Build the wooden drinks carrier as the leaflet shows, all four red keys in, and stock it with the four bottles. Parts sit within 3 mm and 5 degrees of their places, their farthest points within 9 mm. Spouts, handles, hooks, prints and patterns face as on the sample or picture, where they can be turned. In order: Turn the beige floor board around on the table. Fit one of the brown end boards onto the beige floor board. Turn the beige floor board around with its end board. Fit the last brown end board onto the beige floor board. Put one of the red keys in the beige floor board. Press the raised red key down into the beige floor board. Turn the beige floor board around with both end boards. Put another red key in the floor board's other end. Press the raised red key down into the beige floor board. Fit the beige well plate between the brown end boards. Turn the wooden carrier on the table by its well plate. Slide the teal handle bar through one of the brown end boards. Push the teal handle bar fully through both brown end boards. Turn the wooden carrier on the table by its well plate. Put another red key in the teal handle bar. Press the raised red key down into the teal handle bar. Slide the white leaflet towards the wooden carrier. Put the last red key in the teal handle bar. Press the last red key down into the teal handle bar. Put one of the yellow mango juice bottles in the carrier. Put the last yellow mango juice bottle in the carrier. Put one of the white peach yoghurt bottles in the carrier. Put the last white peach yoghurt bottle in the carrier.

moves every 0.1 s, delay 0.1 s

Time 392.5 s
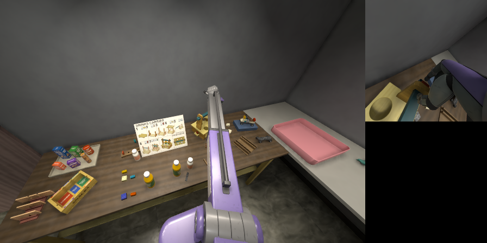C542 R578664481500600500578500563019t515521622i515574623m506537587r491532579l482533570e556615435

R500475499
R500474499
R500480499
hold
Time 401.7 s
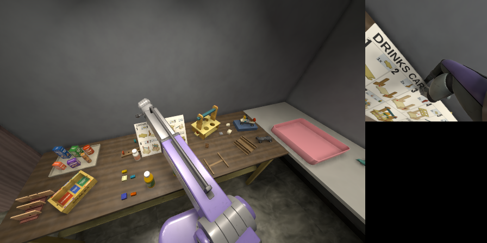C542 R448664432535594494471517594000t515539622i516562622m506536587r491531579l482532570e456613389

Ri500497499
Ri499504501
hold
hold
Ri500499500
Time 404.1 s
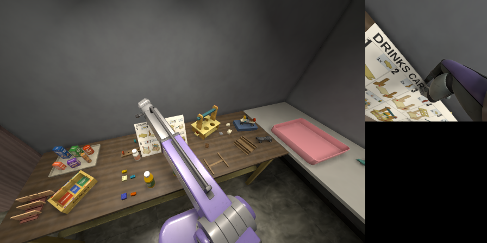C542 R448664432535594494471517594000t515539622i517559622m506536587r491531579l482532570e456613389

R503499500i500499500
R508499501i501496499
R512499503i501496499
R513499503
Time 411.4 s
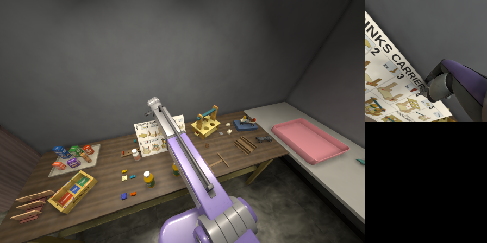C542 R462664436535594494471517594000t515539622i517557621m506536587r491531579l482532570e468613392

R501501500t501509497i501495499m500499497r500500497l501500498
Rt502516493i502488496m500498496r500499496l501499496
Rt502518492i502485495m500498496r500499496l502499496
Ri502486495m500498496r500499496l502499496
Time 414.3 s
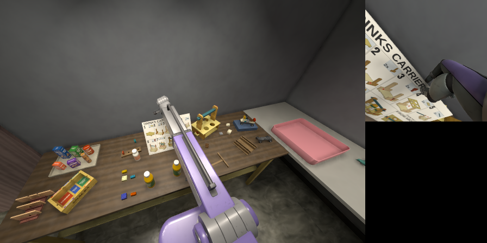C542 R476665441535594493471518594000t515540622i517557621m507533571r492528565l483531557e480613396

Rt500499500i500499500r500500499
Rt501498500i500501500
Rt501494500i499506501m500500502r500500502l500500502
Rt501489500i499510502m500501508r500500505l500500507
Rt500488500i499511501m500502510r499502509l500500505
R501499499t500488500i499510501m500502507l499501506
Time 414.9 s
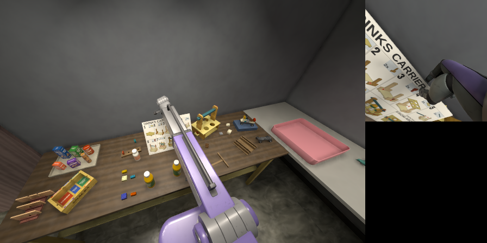C542 R476665441535594493471517594000t515534622i516562622m507533574r492528567l483531559e480613396

Ri499507500m500502505r500501504l500500503
Rm500502506r500501504l499501506
Rl500501506
Ri500501500m500501503r500501503l500501506
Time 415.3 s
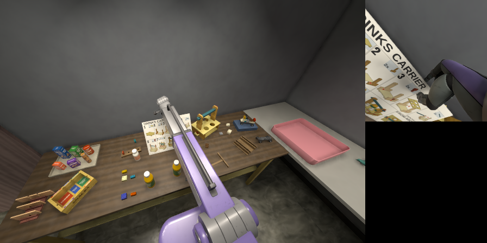C542 R476665440535594494471517594016t515523622i515572623m507535583r492530575l482531565e480613396

Rm500500501l500501502
Rl500500502
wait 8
R501497501
R500493502
R500489504
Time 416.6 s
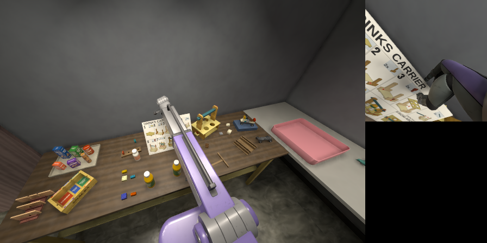C542 R476665441535594494471517594018t515522622i515573623m507536586r492531578l482532571e480613396

R499487505
R500482504
R500476503
R501473502
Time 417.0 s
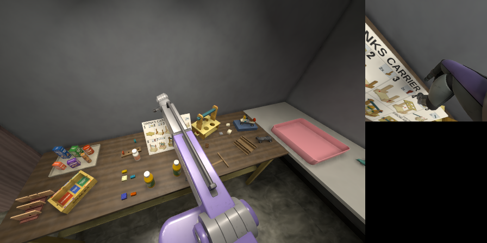C542 R475660443535594494471517594018t515522622i515573623m507536586r492531578l482532571e479609398

R500475501
R501483500
hold
hold
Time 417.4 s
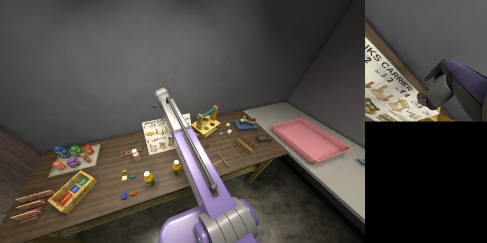C542 R475651443535594494471517594018t515522622i515573623m507536586r492531578l482532571e479602399

hold
hold
R490494495
R477489490501500500500
R462485484502500499500
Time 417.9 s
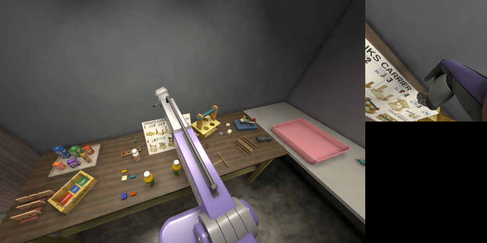C542 R474650443535594493471517594018t515522622i515573623m507536586r492531578l482532571e478601398

R454484480503500498500
R448486477503500498500
R447490476503500498500
R447496475503500499500
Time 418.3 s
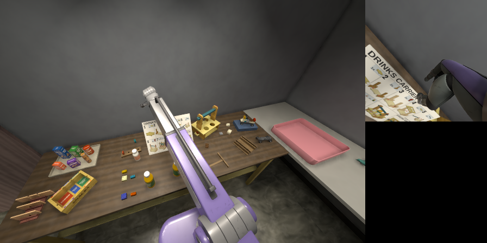C542 R457645436537593497471515595018t515522622i515573623m507536586r492531578l482532571e462597391

R447501474503500499500
R449506473503500499500
R449511473503500498500
R451516473
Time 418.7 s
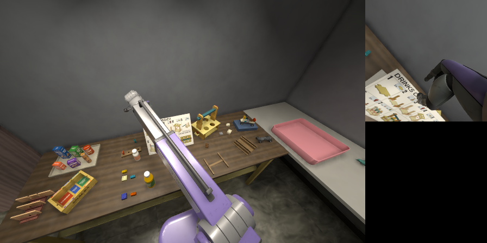C542 R436645427539592501471511595018t515522622i515573623m507536586r492531578l482532571e443598381

R452521473502499499500
R455525473503499499500
R457527474503500498500
R458531474503500498500
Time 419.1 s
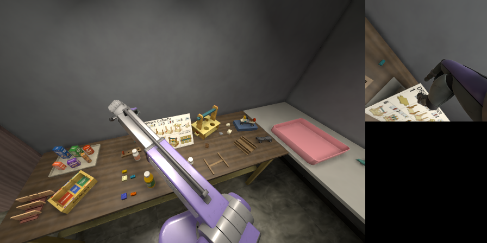C542 R416653417541591504471509595018t515522622i515573623m507536586r492531578l482532571e426606372

R459534475503500499500
R461538475503500499500
R464539476502500499500
R466542477502499499500
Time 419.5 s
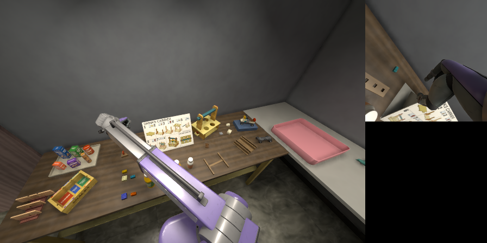C542 R400666407543590508472505596018t515522622i515573623m507536586r492531578l482532571e410619362

R468543478503499499500
R470544479503500499500
R471546479503500499500
R474546481502500499500
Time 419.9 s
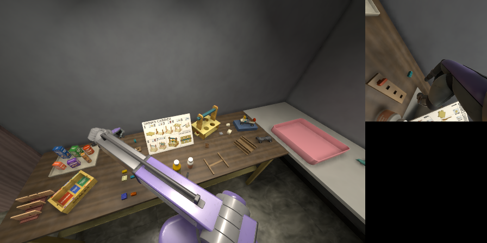C542 R387684399545588511471502596018t515522622i515573623m507536586r492531578l482532571e397635354

R477545483502500499500
R481537486
R487526490501500500500
R494514494
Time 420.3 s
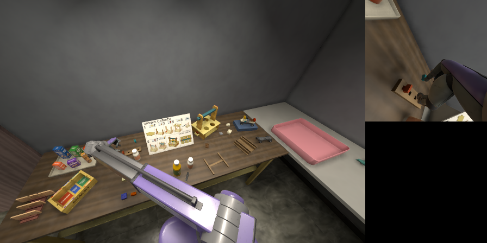C542 R377701392547587514472500596018t515522622i515573623m507536586r492531578l482532571e387651348

hold
hold
hold
hold
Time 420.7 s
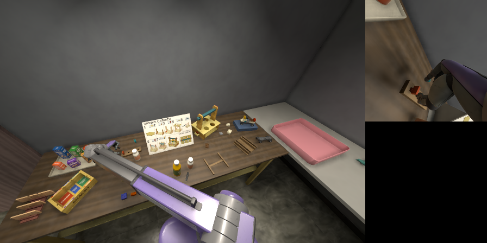C542 R375705391547587514471500596018t515522622i515573623m507536586r492531578l482532571e385655346

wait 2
R505507501501500499500
R509514502
R511518503501501499500
R510515502t499501501i500497500
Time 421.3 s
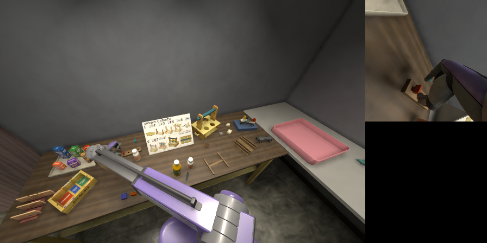C542 R377709392548587515472499596018t515522622i515573623m507536586r492531578l482532571e386658346

R507511502t500501500i501495500
R506508501t500503500i500497500
hold
hold
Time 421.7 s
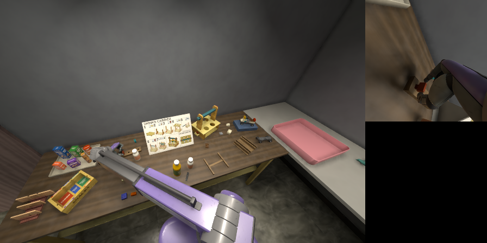C542 R380714392548586515472499596014t515524622i515569623m507536586r492531578l482532571e388662347

hold
Rt500502500i501494499
R501499500t500504500i501493499
Ri501495499
Rt499500500i500504501
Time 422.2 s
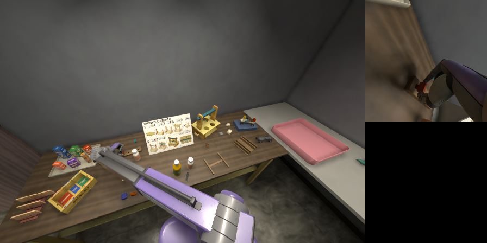C542 R380714392548586515472499596009t515526622i516565622m507536586r492531578l482532571e388663347

Rt501513496i501490498m500499498r500500498l501500498
Rt503526489i504475492m500498496r500499496l501499496
Rt504535483i506464485m500498496l502499496
Rt504533484m500498496r500499496l502499496
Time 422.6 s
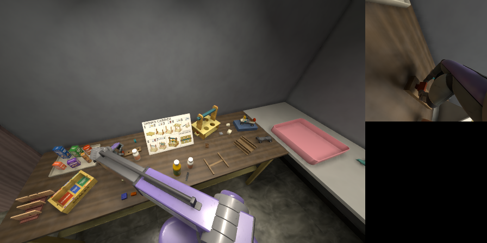C542 R380714392548586515472499596005t515530621i517564623m507535584r492531576l482532568e388663347

Rm500498496r500499496l502499496
Rm500499496r500499496l501499496
R501496499t506532484m500499496r500499496l501499496
R501493499m500499496r500499496l500500497
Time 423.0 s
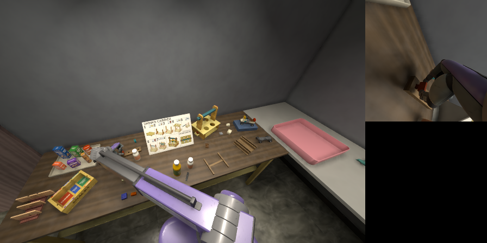C542 R380714392548586515472499596003t514530621i517564623m507533579r492529572l484530563e388663347

R501489499m500499496r500499496l500500497
R501488500m500499496r500499496
R501484500m500500496r500499496l500501498
R501478500
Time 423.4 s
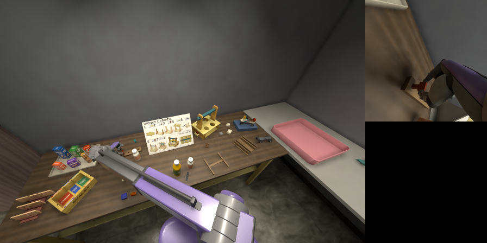C542 R380710392548586515472499596003t515530621i517564623m507532574r492528568l483530559e388660347

R501472499
R501471499m500500497r500500497l500500499
R501478499
R501487500
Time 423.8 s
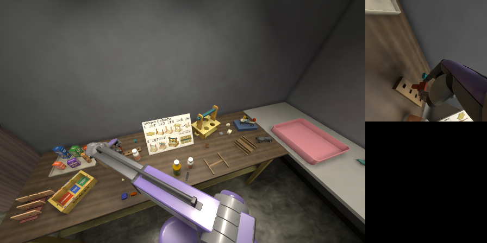C542 R380701392548586515472499596003t515530621i517564623m507532571r492528565l483531557e389652347

hold
hold
hold
R509489503500499500500
R517478507500498500500
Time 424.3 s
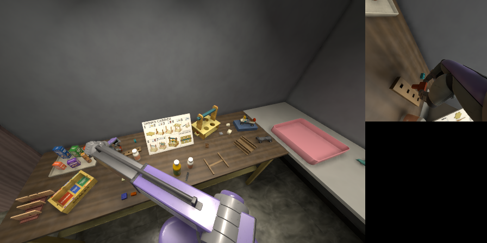C542 R380699392548586515472499596003t515530621i517564623m507532570r492528565l483531557e389650347

R526466511500497500500
R532459513500496500500
R535456515500496500500
R537454516500495500500
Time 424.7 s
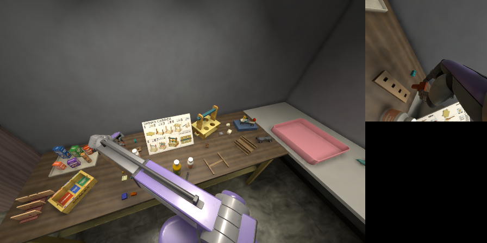C542 R390686397547586517468499595003t515530621i517564623m507532570r492528565l483531557e398640349

R538456517500495500500
R539457517500495499500
R540457518500495500500
R541459518501495500500
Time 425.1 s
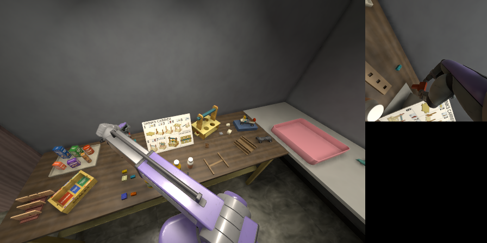C542 R404669404546586520461500592003t515530621i517564623m507532570r492528565l483531556e413625354

R542461518501495500500
R543462519500495499500
R544463519500495499500
R546465520500495500500
